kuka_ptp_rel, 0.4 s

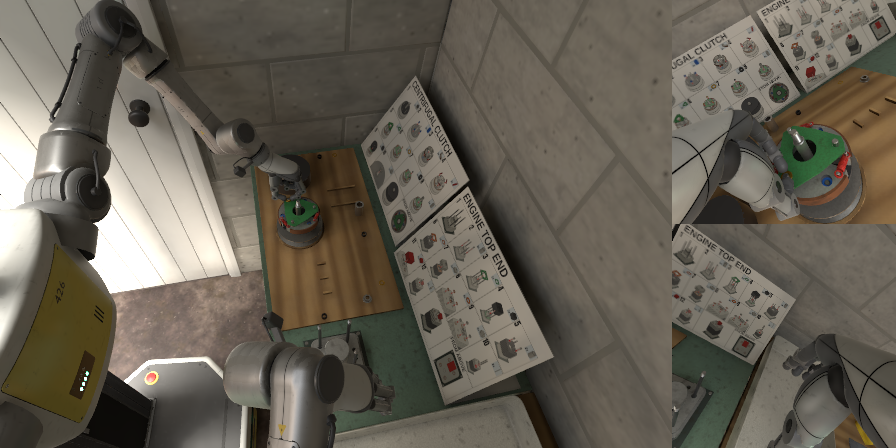R joints 79 53 -53 118 -118 96 -105, 553 -96 311, 0 0 -100, 100 0 0, 104, tips 9 -10 133, 25 112 135, 7 113 135, -11 113 131. L joints 22 107 -73 120 -11 -10 117, 449 483 106, 2 -16 -99, -100 -1 -2, 0, tips 18 -38 122, 19 -63 124, 7 -47 73, -11 -45 65. Torso joints 729. Base. Camera 511 -262 1041, 6 57 -82, 100 -7 2

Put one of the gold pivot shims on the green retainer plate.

L: PTP_REL {A1 0.19, A2 0.34, A3 -0.07, A4 0.27, A5 0.42, A6 0.07, A7 -0.27}
L: GRIP(3.6)
L: SET_thumb({thumb_x -0.5, thumb_y 4.9, thumb_z 0.3})
L: SET_index({index_x -0.5, index_y -4.9, index_z 0.8})
L: SET_middle({middle_x 0.0, middle_y 0.1, middle_z 1.2})
L: SET_ring({ring_x 0.0, ring_y 0.5, ring_z 1.0})
